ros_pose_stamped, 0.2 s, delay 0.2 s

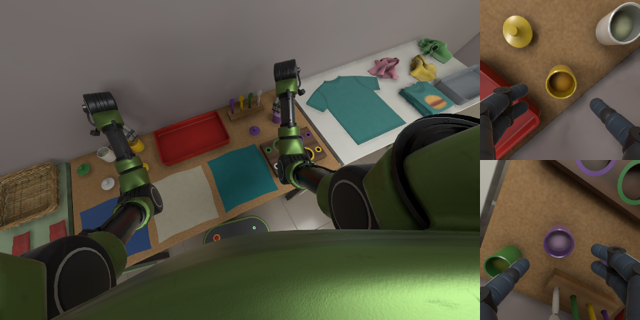R 629 -358 129, 0 0 -100, -70 71 0, 75, tips 0 -46 146, 12 45 146, -12 45 146. L 637 371 127, 0 0 -100, 65 76 0, 75, tips 0 46 146, 12 -46 147, -12 -46 147. Base. Camera 93 -15 795, 40 -10 -91, -25 -97 0
right_pose: {position: {x: 0.6291, y: -0.3577, z: 0.1291}, orientation: {x: 0.379, y: -0.925, z: -0.001, w: 0.002}}
right_gripper: {position: 0.0745}
right_thumb: {thumb_x: 0.0000, thumb_y: -0.0464, thumb_z: 0.1459}
right_index: {index_x: 0.0115, index_y: 0.0452, index_z: 0.1465}
right_middle: {middle_x: -0.0115, middle_y: 0.0453, middle_z: 0.1465}
left_pose: {position: {x: 0.6368, y: 0.3711, z: 0.1269}, orientation: {x: -0.348, y: -0.938, z: 0.000, w: 0.002}}
left_gripper: {position: 0.0746}
left_thumb: {thumb_x: 0.0000, thumb_y: 0.0456, thumb_z: 0.1458}
left_index: {index_x: 0.0115, index_y: -0.0461, index_z: 0.1466}
left_middle: {middle_x: -0.0115, middle_y: -0.0460, middle_z: 0.1466}
base: {forward: 0.0000, left: 0.0000, turn_left: 0.000}

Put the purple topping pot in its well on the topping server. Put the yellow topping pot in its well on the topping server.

right_pose: {position: {x: 0.6292, y: -0.3597, z: 0.0801}, orientation: {x: 0.378, y: -0.926, z: 0.001, w: -0.001}}
right_gripper: {position: 0.0769}
right_thumb: {thumb_x: 0.0000, thumb_y: -0.0476, thumb_z: 0.1449}
right_index: {index_x: 0.0115, index_y: 0.0465, index_z: 0.1465}
right_middle: {middle_x: -0.0115, middle_y: 0.0466, middle_z: 0.1465}
left_pose: {position: {x: 0.6377, y: 0.3717, z: 0.0791}, orientation: {x: -0.347, y: -0.938, z: 0.000, w: 0.001}}
left_gripper: {position: 0.0772}
left_thumb: {thumb_x: 0.0000, thumb_y: 0.0478, thumb_z: 0.1458}
base: {forward: 0.0001, left: 0.0001, turn_left: 0.000}
